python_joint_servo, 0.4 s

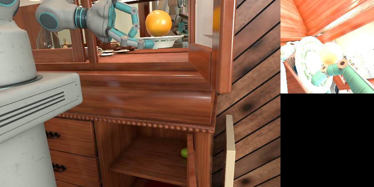R joints -9 -19 32 133 87 -75 26, 341 -227 627, 33 -92 -19, -78 -38 49, 110, tips 0 -84 178, -23 -13 121, -73 40 179. Camera -252 -430 603, 89 37 -27, 37 -93 -6
arm.servo_j([-0.161, -0.340, 0.564, 2.328, 1.522, -1.312, 0.448])
arm.gripper.move(0.110)
arm.move_thumb(0.000, -0.084, 0.178)
arm.move_index(-0.023, -0.013, 0.121)
arm.move_middle(-0.073, 0.040, 0.179)

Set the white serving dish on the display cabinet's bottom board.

arm.servo_j([-0.176, -0.279, 0.624, 2.260, 1.250, -1.185, 0.540])
arm.gripper.move(0.095)
arm.move_thumb(0.000, -0.082, 0.178)
arm.move_middle(-0.068, 0.041, 0.180)
